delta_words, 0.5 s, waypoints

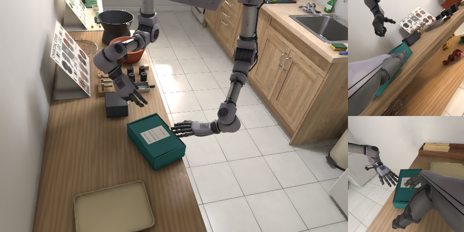R -96 759 970, 52 79 34, 39 14 -91, 90, tips 15 -6 124, 25 99 125, 5 99 125, -11 40 66, -27 37 59. L 159 944 899, -33 94 5, 94 33 -12, 30, tips 55 -104 74, 30 -143 97, 5 -154 102, -20 -145 97, -44 -123 85. Base. Camera 1748, 5 67 74, 100 -8 0

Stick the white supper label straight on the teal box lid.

R left 1 tipaway 0 close 1t500500500i500500500m500500500r500500500l500500500 L right 6 up 19 away 4 tipaway 0 close 1i500500500m500501500r500500500l500499499 B500500500
